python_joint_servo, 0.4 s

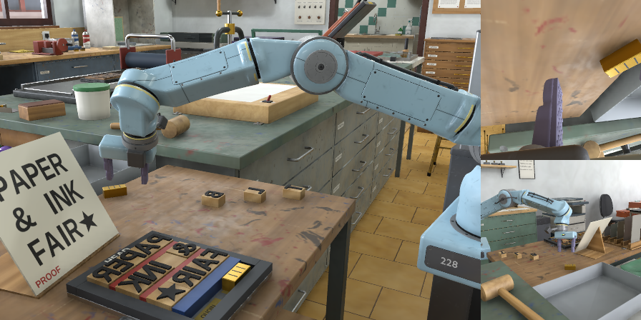R joints 51 63 1 44 -45 82 -102, 468 -594 65, -20 -28 -94, 60 -79 11, 61. Torso joints 489. Base. Camera 1044 132 388, -74 -60 -30, -63 78 0
arm.servo_j([0.886, 1.096, 0.018, 0.768, -0.792, 1.430, -1.788])
arm.gripper.move(0.061)
torso.move(0.489)
base.move(0.000, 0.000, 0.000)

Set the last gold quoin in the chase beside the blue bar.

arm.servo_j([1.023, 1.132, 0.118, 0.722, -0.795, 1.185, -2.171])
